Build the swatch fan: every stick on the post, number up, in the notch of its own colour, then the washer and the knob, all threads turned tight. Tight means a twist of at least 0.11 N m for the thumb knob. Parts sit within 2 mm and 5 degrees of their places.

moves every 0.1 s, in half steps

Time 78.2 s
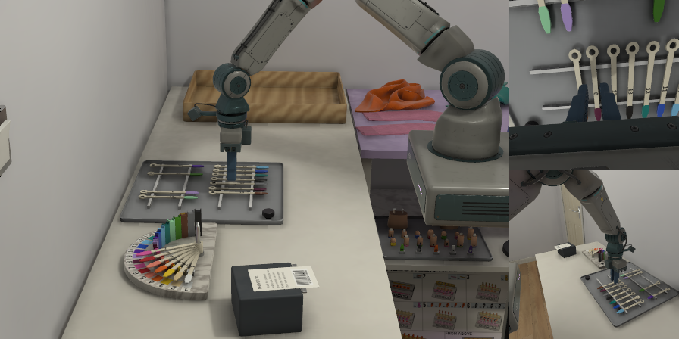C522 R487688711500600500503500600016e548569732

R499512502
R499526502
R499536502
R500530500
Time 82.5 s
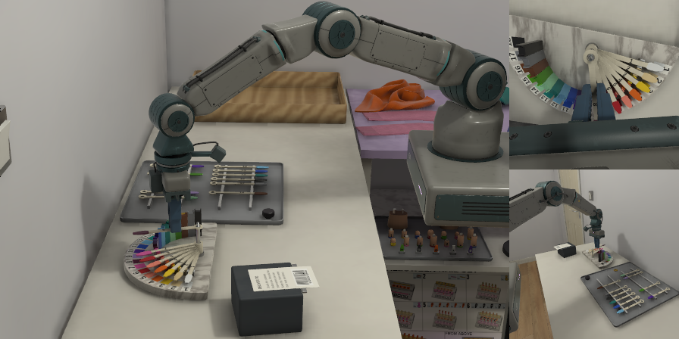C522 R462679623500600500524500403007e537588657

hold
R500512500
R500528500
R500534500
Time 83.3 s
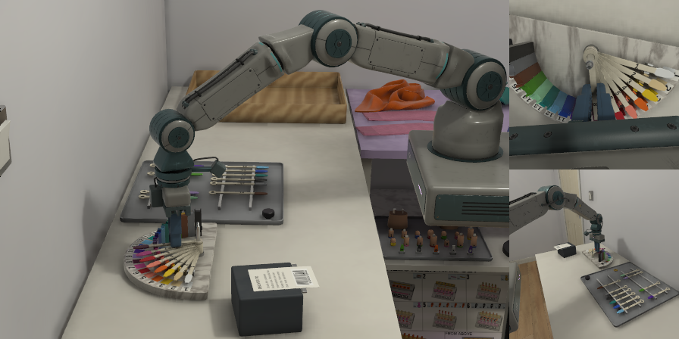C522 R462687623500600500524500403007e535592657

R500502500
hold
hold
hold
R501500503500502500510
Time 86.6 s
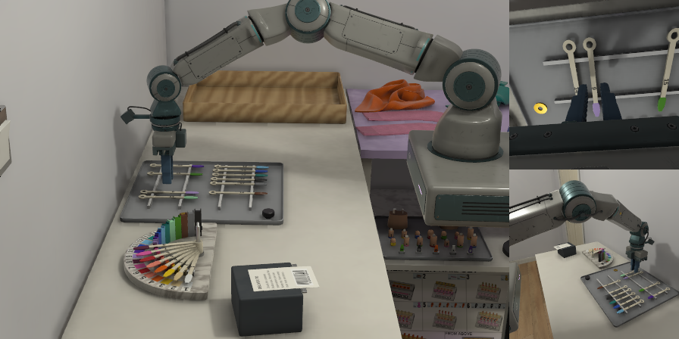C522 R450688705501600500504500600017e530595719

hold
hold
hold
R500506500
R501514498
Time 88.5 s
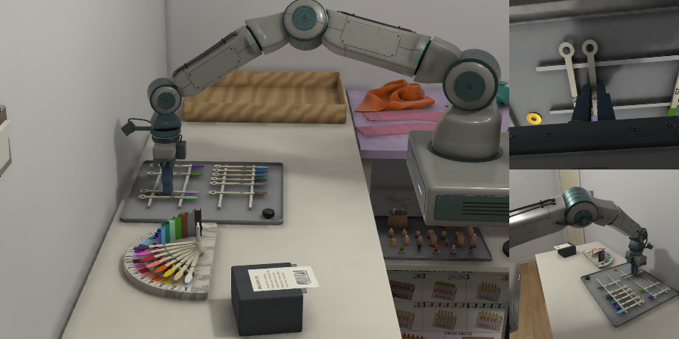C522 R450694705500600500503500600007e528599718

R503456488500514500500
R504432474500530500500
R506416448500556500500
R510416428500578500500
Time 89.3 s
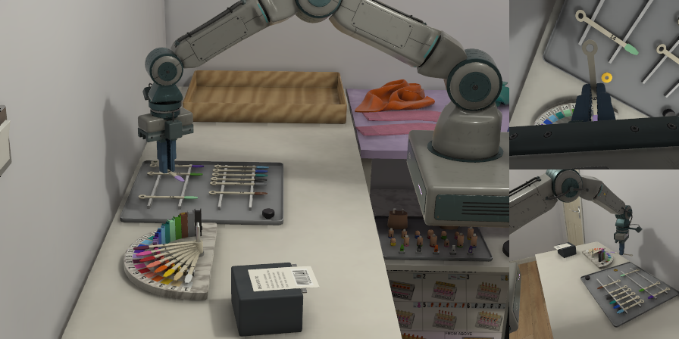C522 R453672677500600500588500548007e532580701

R511500409500598500500
R510500411500598500500
R512500412500598500500
R512500412500598500500
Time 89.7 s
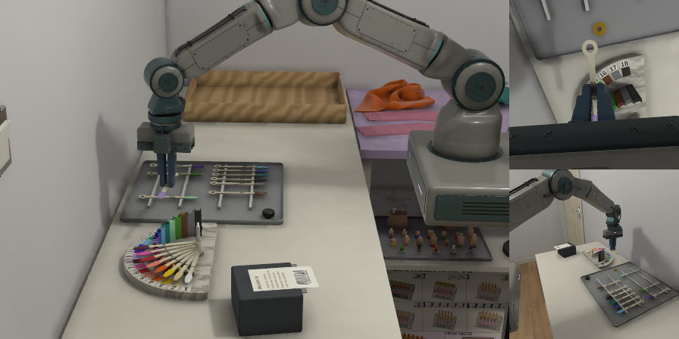C522 R456672658500600500597500477007e533580685

R510500411500598500500
R511500409500598500500
R513500410499598502500
R512502412499596502500
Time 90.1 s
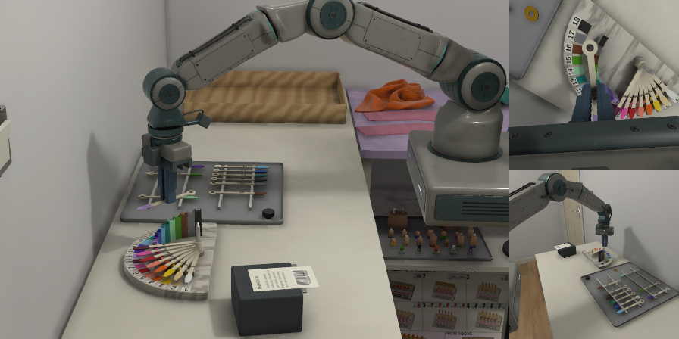C522 R458672638500600500557501418007e535582670

R511510420500590500500
R510518428498580499500
R507518451498556499500
R502512475499530502500
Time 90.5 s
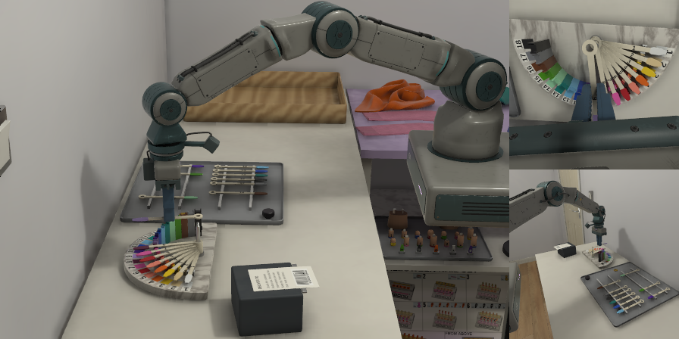C522 R460675625500600500510500400007e536588659

R501506492499512502500
R501502498
hold
hold
R499508502
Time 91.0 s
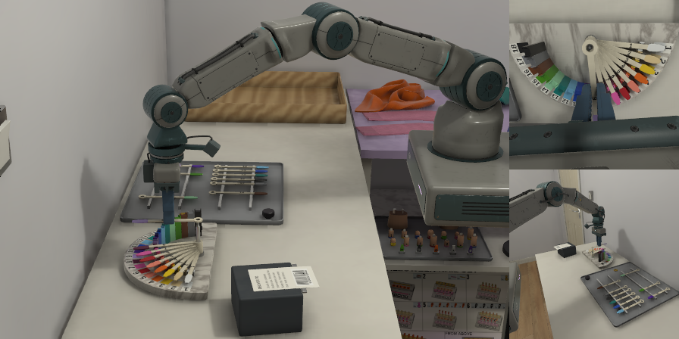C522 R459676625500600500507500400007e536589658

R499516502
R500518500
R500516500
R500510500
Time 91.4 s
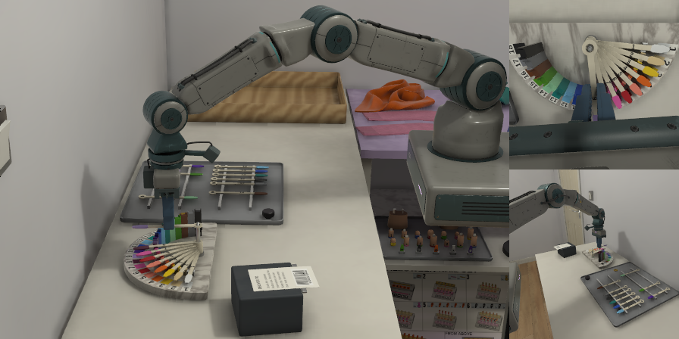C522 R459679625500600500507500400007e535590658

hold
hold
hold
R500522500
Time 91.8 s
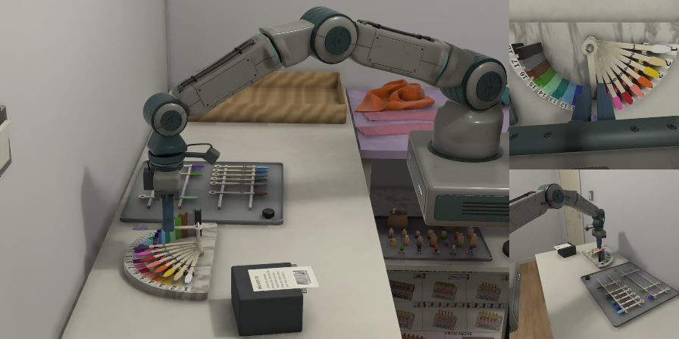C522 R459680625500600500507500400007e535591658

R500544500
R500540500
R500518500500502500500
R500504500
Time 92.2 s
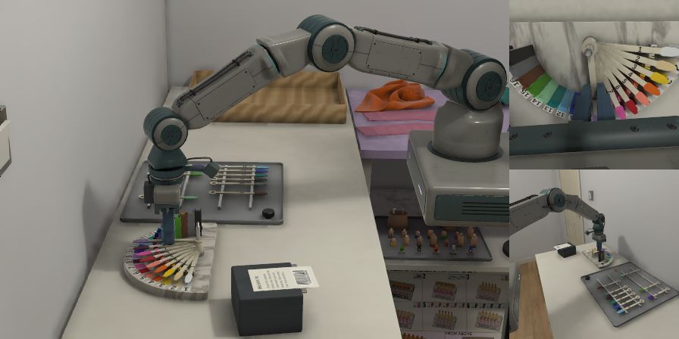C522 R459687625500600500506500400007e534595657

hold
hold
hold
R500500500500500500510
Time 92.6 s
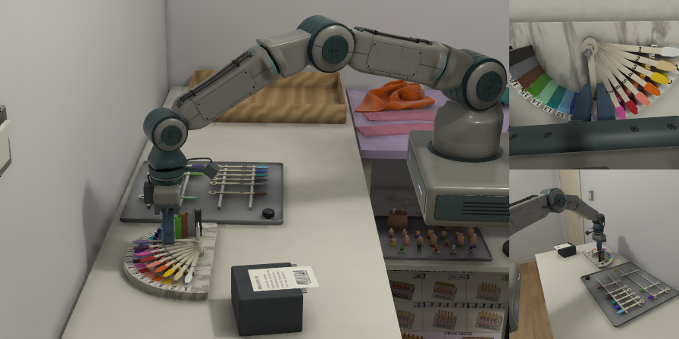C522 R459687625500600500506500400009e534595657

hold
hold
hold
R502496501
R502488501
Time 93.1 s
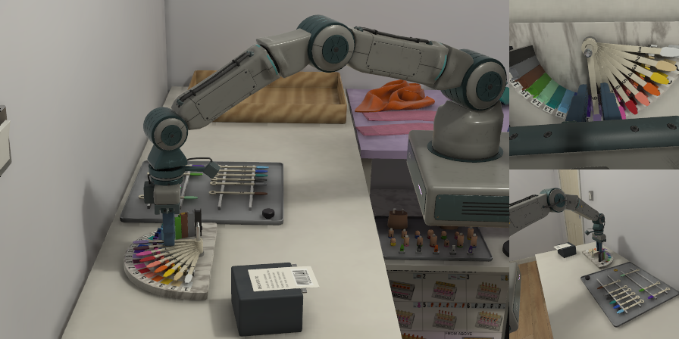C522 R459686625500600500506500400017e534595657

R500468500
R499444502
R498436510500506500500
R498444525500518500500
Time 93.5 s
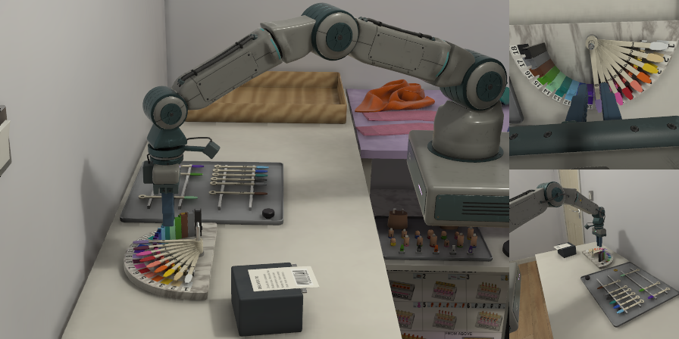C522 R459675626500600500503500400017e536589658

R496464552500540500500
R493482586500566500500
R491496611500582500500
R490500619500590500500
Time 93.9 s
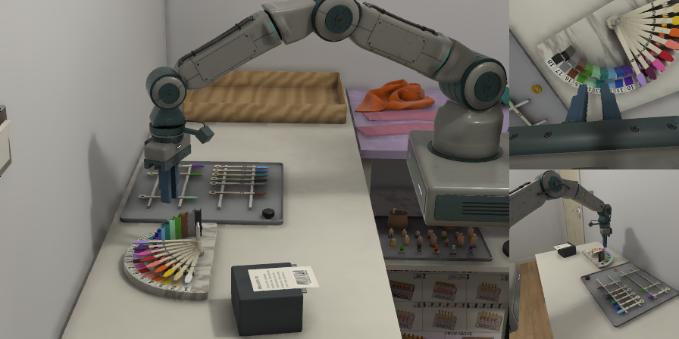C522 R458672645500600500454500411017e537581664

R491500622500592500500
R491498622500592500500
R491500622500592500500
R491502622500592500500
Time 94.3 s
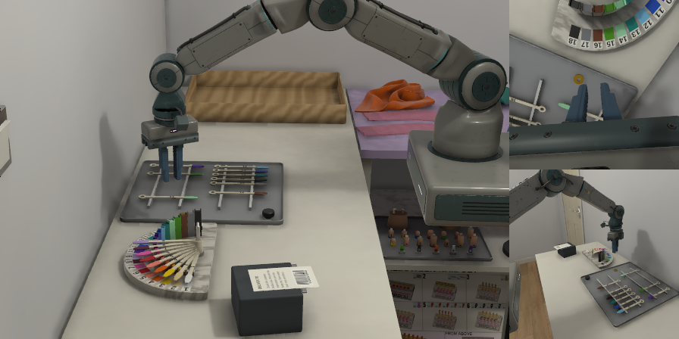C522 R456672672500600500407500462017e536577673

R489506621500592500500
R491514622500592500500
R491524622500592500500
R491530622500592500500
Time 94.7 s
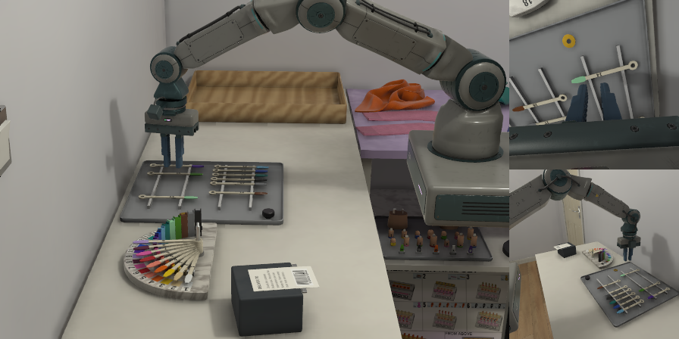C522 R455676698500600500405500531017e533580681

R489530621502592501500
R489530621502592501500
R492530620500592500500
R491530622499592502500
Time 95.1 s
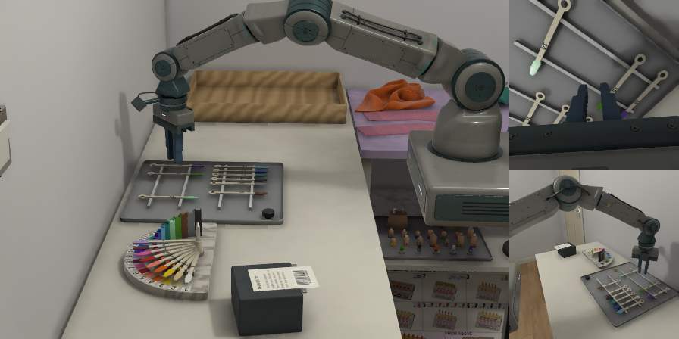C522 R453682725501600500447501585017e528589692

R491530617501590503500
R493528607502582501500
R495522582500564500500
R497512550500538500500
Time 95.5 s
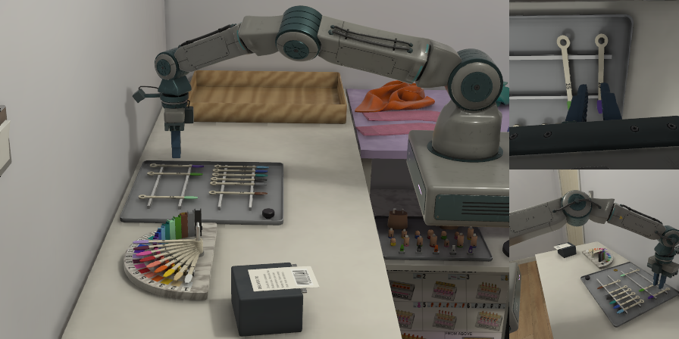C522 R452688745500600499499501600017e525601705

R497504523502518501500
hold
hold
R500500500
hold
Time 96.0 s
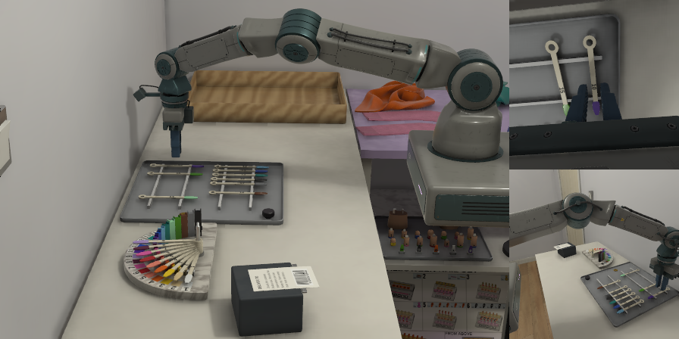C522 R451688747500600500503500600017e525603707

R500504500
R500508500
R498518499
R498532499
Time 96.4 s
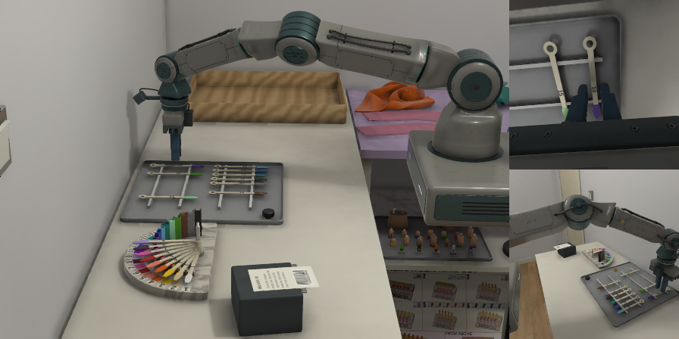C522 R451691747500600500503500600017e525604707

R498534499
R500526500
R500512500
hold
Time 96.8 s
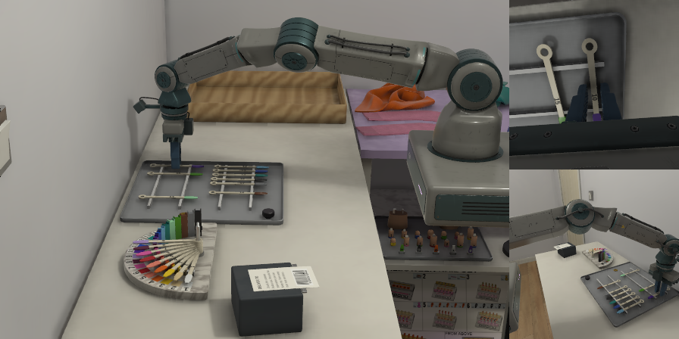C522 R451695747500600500503500600017e524608708

hold
R500500500500500500483
hold
hold
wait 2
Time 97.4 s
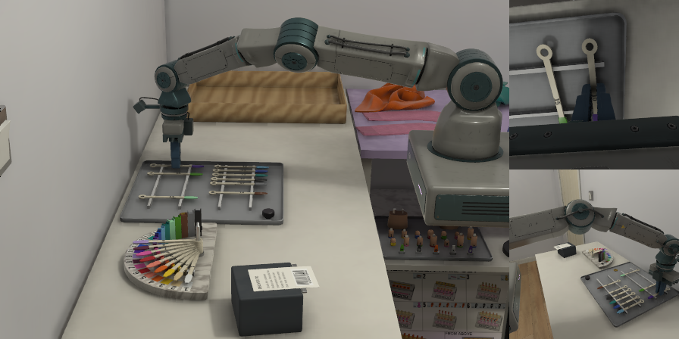C522 R451695747500600500503500600007e524608708

hold
R500492500
R501480498
R502456490500494500500
R501432477500482500500
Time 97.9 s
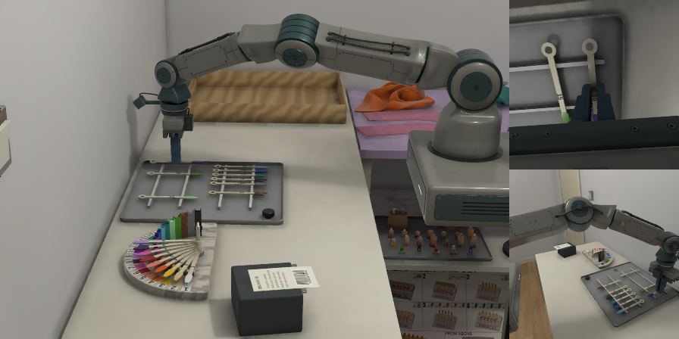C522 R451691746500600500501500600007e525604707

R503416445500460500500
R507416414500438500500
R510434390501420498500
R512458382499412497500
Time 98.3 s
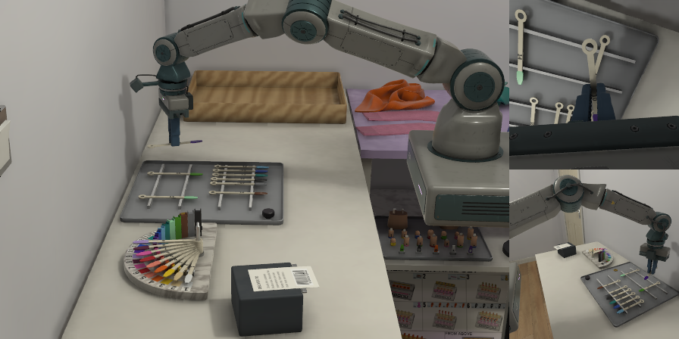C522 R452674729499600501459499591007e529588695

R511480379499410497500
R511492379501410498500
R509498376500410500500
R509500378498412499500
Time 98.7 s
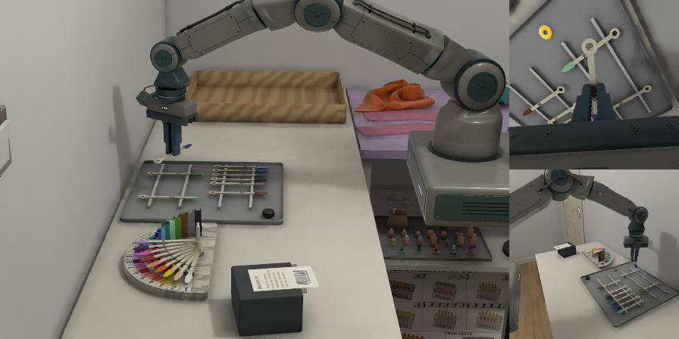C522 R454672702500600500411500545007e533579684

R511500379501412498500
R511500379500410500500
R509500376498410499500
R509500378498410499500
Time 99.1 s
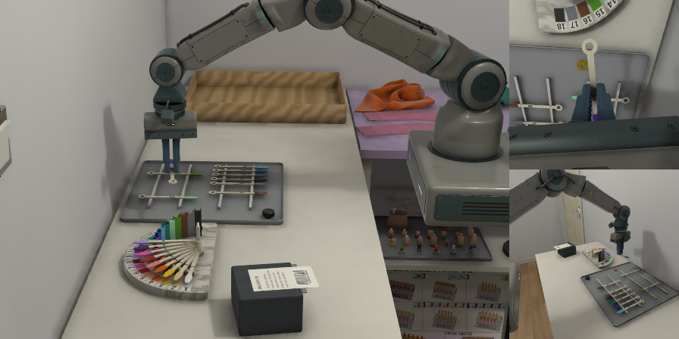C522 R456672676500600500402500479007e536577675

R511500379500410500500
R511500379500412500500
R511504379500412500500
R508510380500412500500
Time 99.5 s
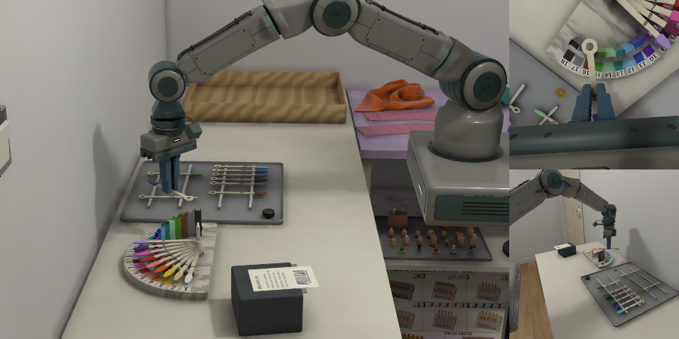C522 R458672649500600500437500423007e537579667

R509514387500416500500
R508516402500426500500
R505512435500450500500
R504508465498474499500
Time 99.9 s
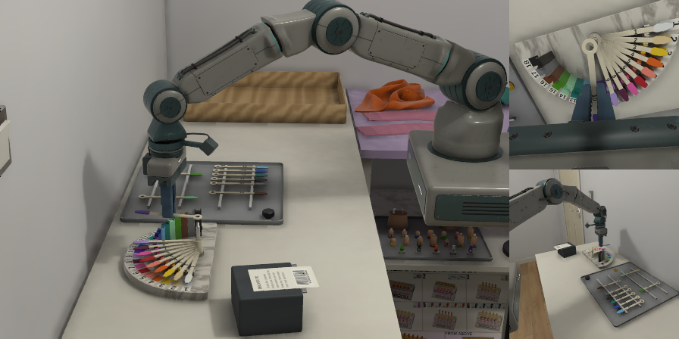C522 R459675629500600501485501401007e536587659

R501504487498490499500
hold
R500500500
R502498501
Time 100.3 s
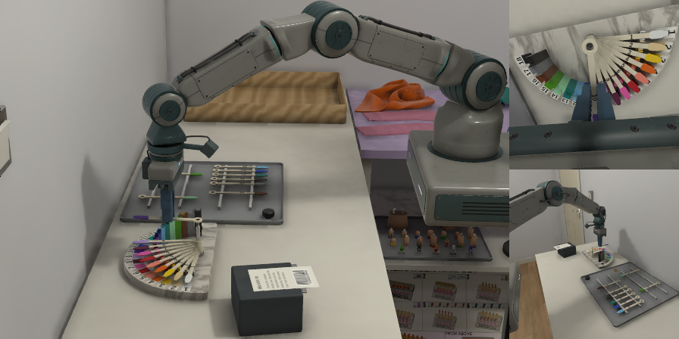C522 R459676627500600500489500401007e536588659

hold
R500500500
R500508500
R499516502
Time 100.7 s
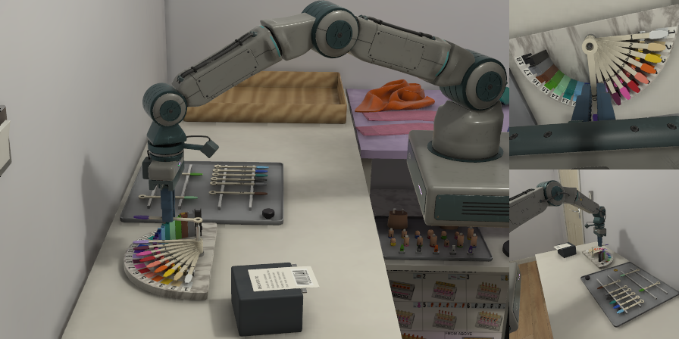C522 R459676627500600500489500401007e536588659

R499518502
R499516502
R500510500
hold
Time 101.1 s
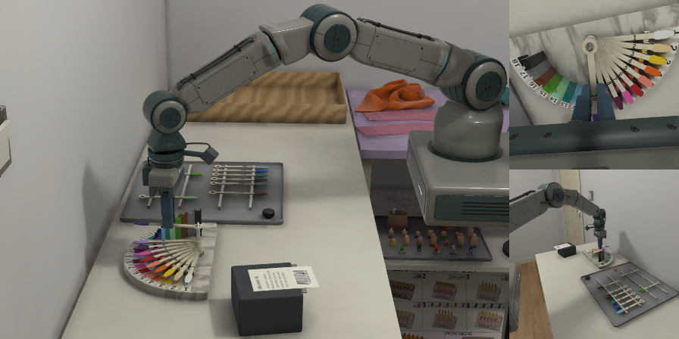C522 R459679627500600500489500401007e535590659

hold
hold
R500520500
R500540500
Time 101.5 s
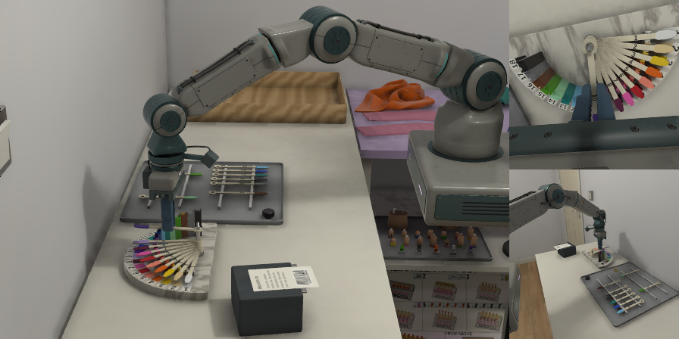C522 R459682627500600500489500401007e535591659

R500536500
R500518500
hold
hold
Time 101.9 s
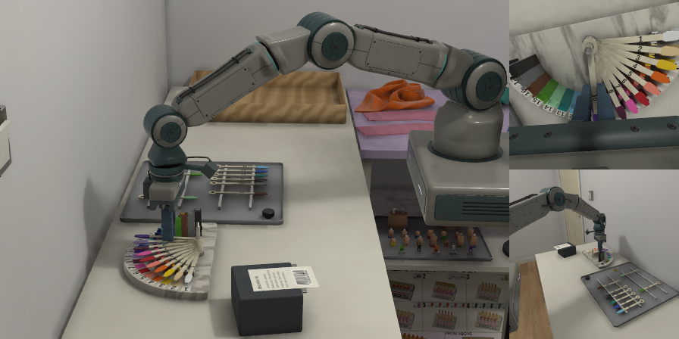C522 R459686627500600500489500401007e534594658

hold
R500500500500500500510
hold
hold
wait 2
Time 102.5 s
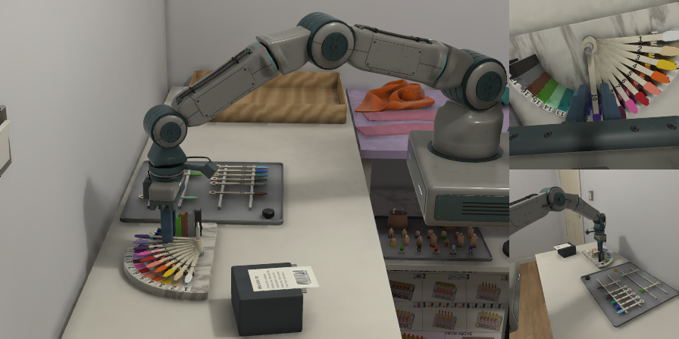C522 R459686627500600500489500401017e534594658

R502492501
R502480501
R500456500
R500440504500502500500
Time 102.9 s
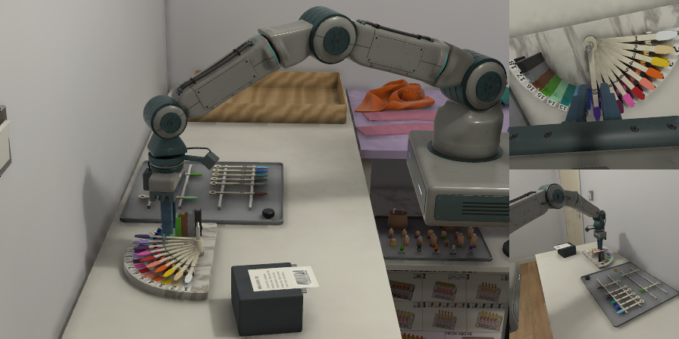C522 R459680627500600500489500401017e535591659

R503440519500514500500
R510456539500530500500
R516476571500556500500
R523492602500578500500
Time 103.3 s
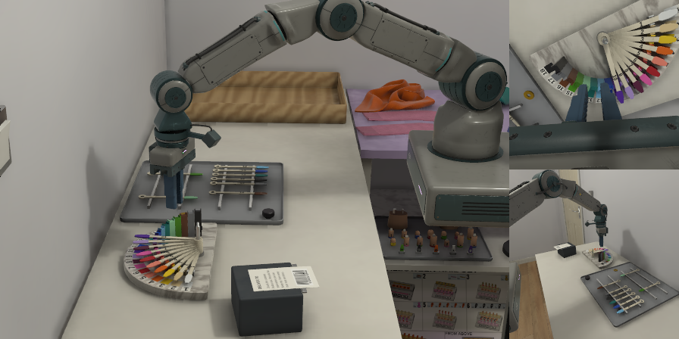C522 R462672639500600500458500409017e538580662

R529498620500592500500
R532500623500596500500
R532500623500598500500
R531504625500598500500
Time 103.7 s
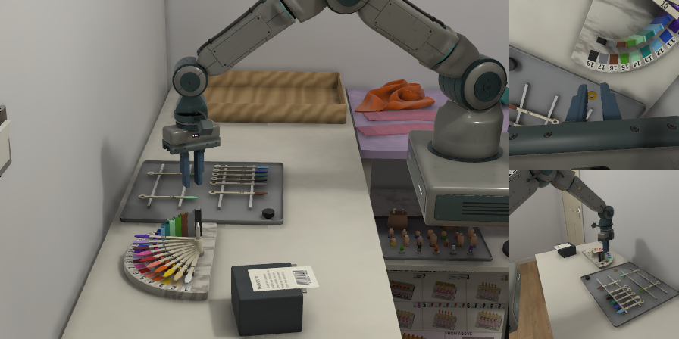C522 R469672665499600500408499460017e543568669

R531510625501598498500
R531518625501598498500
R531526625500598500500
R531530625502598501500
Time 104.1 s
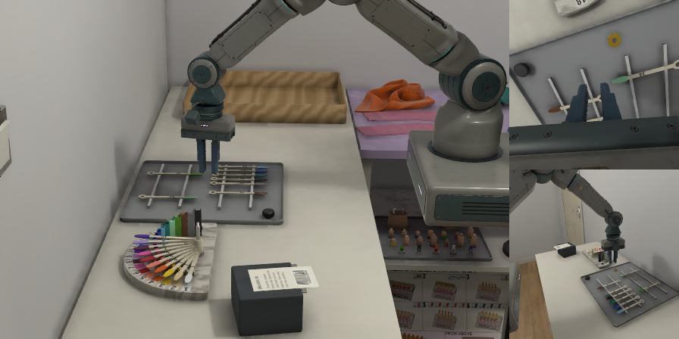C522 R476676692500600500405500533017e544564676

R531530625502598501500
R532530623500596500500
R531530625500596500500
R531530625500596500500
